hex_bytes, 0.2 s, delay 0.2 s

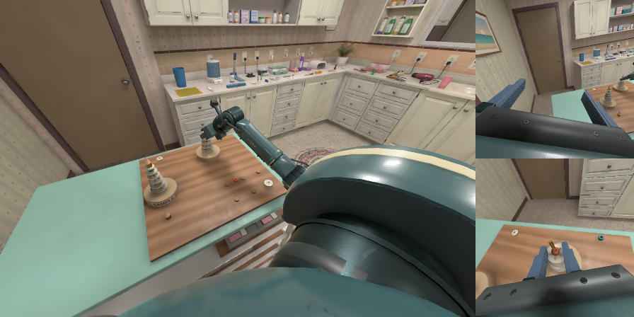R -141 370 607, -60 63 50, 64 0 77, 28. L -479 47 -111, -38 7 92, 87 38 33, 110. Base. Head -43 40. Camera 1362, 0 64 77, 100 0 0

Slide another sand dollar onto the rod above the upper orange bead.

7DA7FC77B800800800BEC800800800800800800000800800800800800
